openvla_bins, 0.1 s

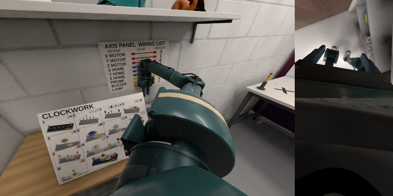R -9 -28 732, 0 83 56, 73 -38 56, 23. L -284 599 271, -8 77 63, 18 -61 77, 110. Base. Head -72 34. Camera 1312, 0 -82 -57

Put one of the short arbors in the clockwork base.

144 127 136 128 128 128 53 128 128 128 128 128 128 255 128 128 128 128 128
